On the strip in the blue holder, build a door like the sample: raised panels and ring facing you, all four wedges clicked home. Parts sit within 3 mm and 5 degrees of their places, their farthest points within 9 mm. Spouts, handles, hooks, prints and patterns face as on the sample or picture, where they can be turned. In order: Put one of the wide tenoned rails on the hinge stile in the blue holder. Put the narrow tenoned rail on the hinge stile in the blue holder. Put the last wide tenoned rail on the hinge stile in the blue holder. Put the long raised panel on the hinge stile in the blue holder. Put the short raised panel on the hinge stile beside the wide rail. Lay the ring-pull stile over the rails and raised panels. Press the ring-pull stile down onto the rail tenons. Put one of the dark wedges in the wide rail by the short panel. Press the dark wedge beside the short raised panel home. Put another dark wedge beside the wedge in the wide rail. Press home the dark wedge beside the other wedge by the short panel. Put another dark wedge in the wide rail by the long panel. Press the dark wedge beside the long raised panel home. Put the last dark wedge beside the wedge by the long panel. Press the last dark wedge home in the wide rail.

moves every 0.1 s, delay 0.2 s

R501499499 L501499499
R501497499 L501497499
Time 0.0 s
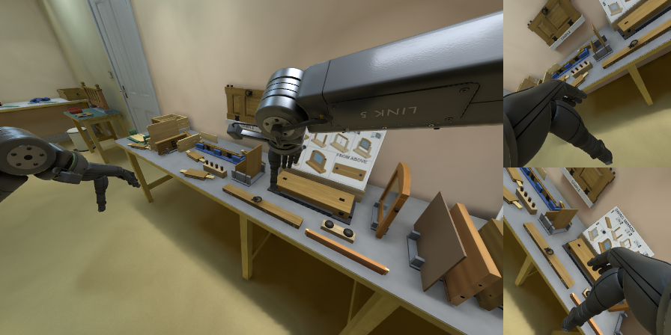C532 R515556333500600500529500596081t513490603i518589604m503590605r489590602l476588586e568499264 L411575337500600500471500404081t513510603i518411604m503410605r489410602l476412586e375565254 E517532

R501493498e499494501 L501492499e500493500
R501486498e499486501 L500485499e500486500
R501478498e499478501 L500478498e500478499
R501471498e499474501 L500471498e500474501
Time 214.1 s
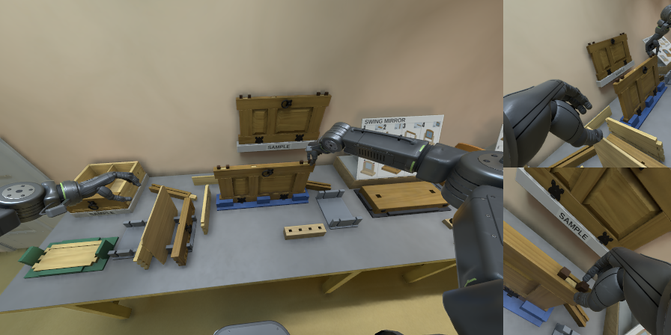C543 R561615384501600500493500600017t513519604i512561605m505536556r492535549l482534545e602554298 L407602333553582520470540414035t513484604i517437605m503436605r490436602l477434592e371559233 E495543

Rr500500502l500500501
Rl500500501
Rm500500501r500500502l500500501
hold
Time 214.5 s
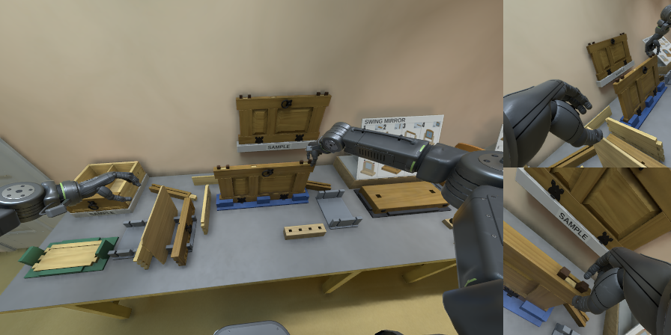C543 R561615384501600500493500600020t513517604i513562605m505536562r492534555l482534549e602554298 L407602333553582520470540414035t513484604i517437605m503436605r490436602l477434592e371559233 E495543

Rr500500501l501499501
R501495497l501499501
R501487493e503492497
R501485488
R501490482
R500498482500500501500
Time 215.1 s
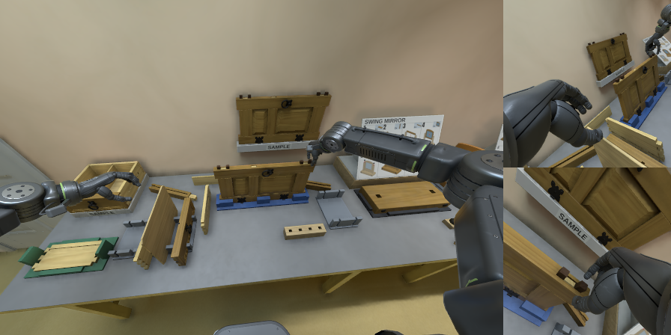C543 R561612383501600500493500600020t513517604i513562605m505536562r492534555l482533550e604553297 L407602333553582520470540414035t513484604i517437605m503436605r490436602l477434592e371559233 E495543

R501504488
R501508494
R501510498
R501512499
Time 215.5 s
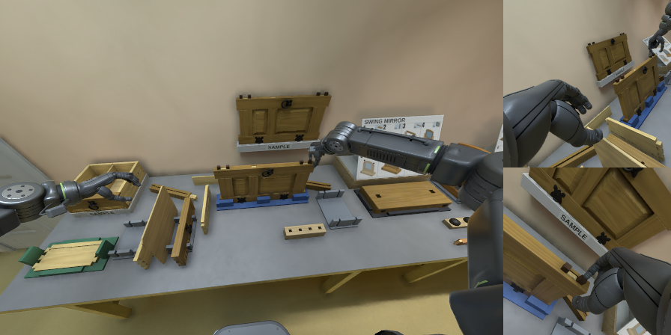C543 R561612379500600500493500600020t513517604i512562605m505536562r492534555l482533550e606553295 L407602333553582520470540414035t513484604i517437605m503436605r490436602l477434592e371559233 E495543

R501515499
R501517499i501499500
R501518499
R502519499i501499501
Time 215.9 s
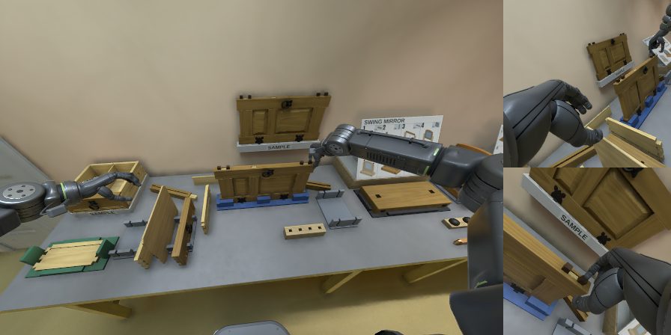C543 R561612379500600502493498600020t513517604i512562605m505536562r492534555l482533550e606553296 L407602333553582520470541414035t513484604i517437605m503436605r490436602l477434592e371559234 E495543

R502520499
R502521499
Ri502499502
R502521498i502499503
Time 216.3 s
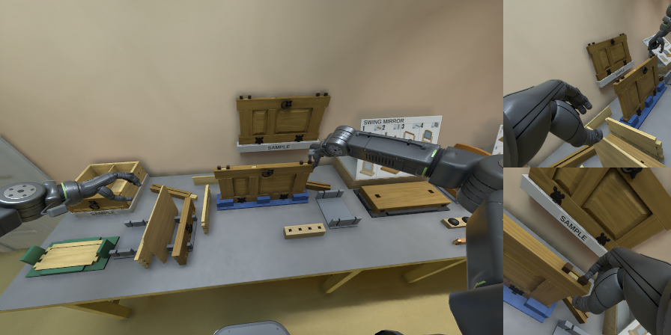C543 R561613380500600504493496600020t513517604i512562604m505536562r492534555l482533550e606554296 L407603334553582520470541414035t513484604i517437605m503436605r490436602l477434592e371559235 E495543

hold
hold
Ri502498502
R502519499
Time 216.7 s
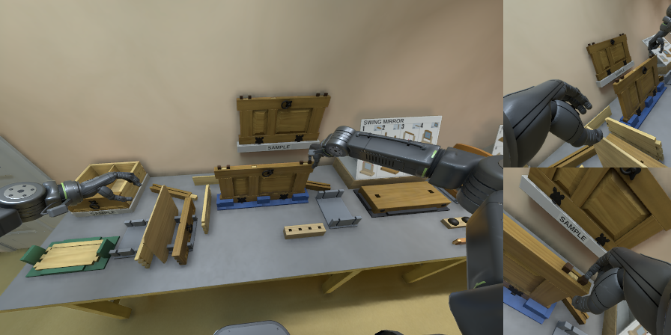C543 R561613381500600505493495600020t513517604i512563605m505536562r492534555l482533550e607554297 L408602334553582520470541414035t513484604i517437605m503436605r490436602l477434592e371559235 E495543

R502506499i503497501
R502491500495499500500i503497501
R503483511498496503500e496491504
R503478522501492507500
R504480522504489511500i499500499
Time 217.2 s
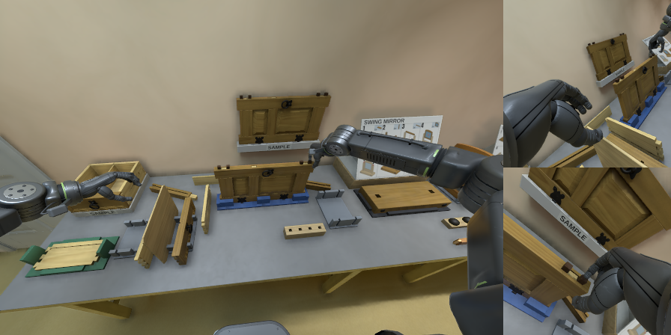C543 R561612379500600502493498600020t513517604i513562606m505536562r492534555l482533550e607554295 L407602333553582520470541414035t513484604i517437605m503436605r490436602l477434592e371559234 E495543

R506485514507487513500i498501499
R509492499508486515500
R513495486509485515500
R513496476509485516500
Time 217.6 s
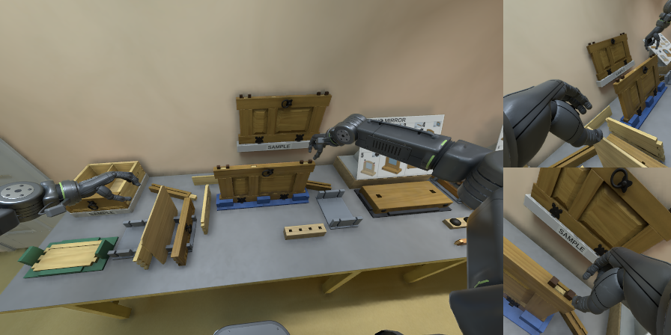C543 R562605386487599505480492598019t513517604i513561606m505536562r492534555l482533550e608553293 L407602333553582520470541414035t513484604i517437605m503436605r490436602l477434592e371558233 E495543

R514496470509485516500i500501500
R513496465508485516500
R513496460508485515500
R514496452508486514500
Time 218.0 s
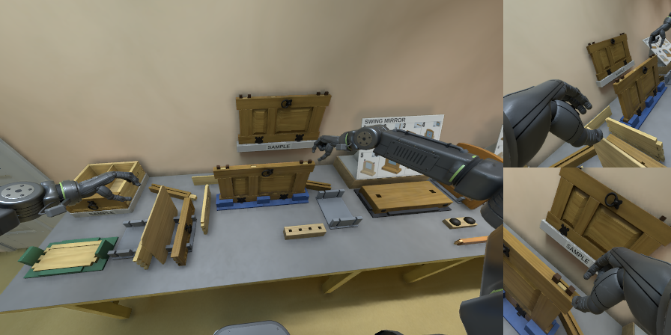C543 R565604380470595511468480592020t513517604i513561606m505536562r492534555l482533550e614557285 L407602333553582520470540414035t513484604i517437605m503436605r490436602l477434592e371559233 E495543

R514497444507487513500
R513497437506488512500
R511497437505490510500
R507498455503493507500
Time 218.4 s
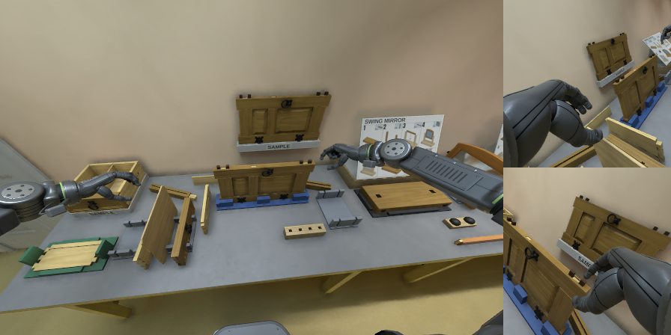C543 R569602362452587513457464583020t513517604i513562606m505536562r492534555l482533550e624561266 L407602333553582520470540414035t513484604i517437605m503436605r490436602l477434592e371559233 E495543

R503499475
R500500491
hold
hold
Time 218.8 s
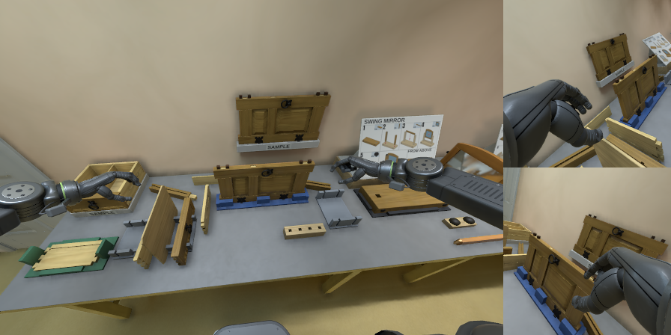C543 R572602349444582513454457578020t513517604i513562606m505536562r492534555l482533550e627558258 L407602333553582520470540414035t513484604i517437605m503436605r490436602l477434592e371559234 E495543

hold
hold
hold
R500500498
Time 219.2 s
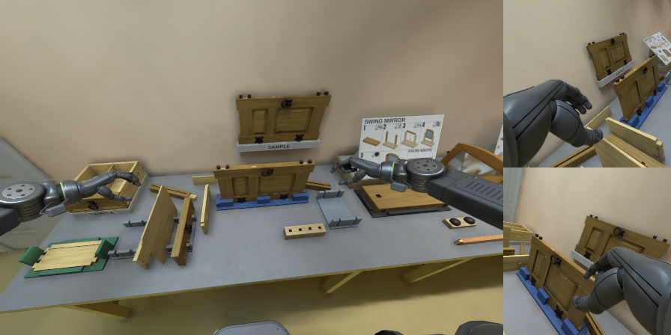C543 R572602349444582512454457578020t513517604i513562606m505536562r492534555l482533550e627558257 L407602333553582520470540414035t513484604i517437605m503436605r490436602l477434592e371559233 E495543

hold
hold
hold
R500500499
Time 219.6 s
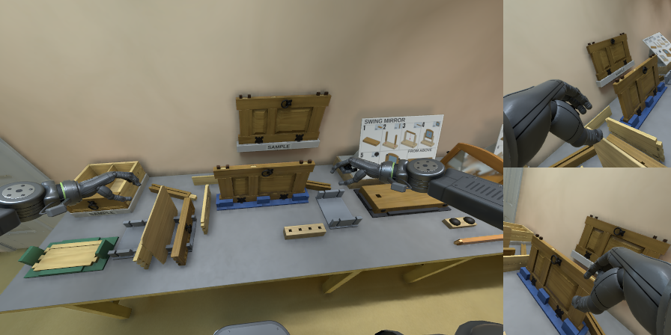C543 R572602348444582512454457578020t513517604i513562606m505536562r492534555l482533550e627558257 L407602333553582520470540414035t513484604i517437605m503436605r490436602l477434592e371559233 E495543

hold
hold
hold
hold
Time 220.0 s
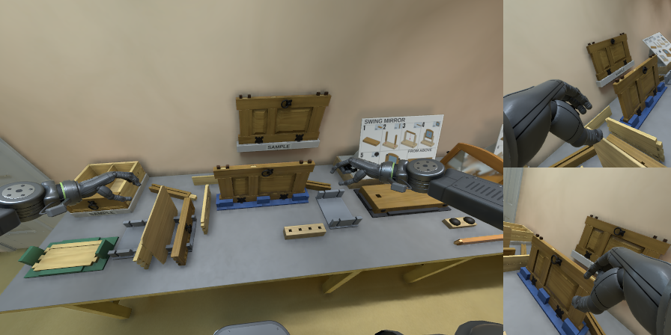C543 R571602348444582512454457578020t513517604i513562606m505536562r492534555l482533550e627558257 L407602333553582520470540414035t513484604i517437605m503436605r490436602l477434592e371559233 E495543

done
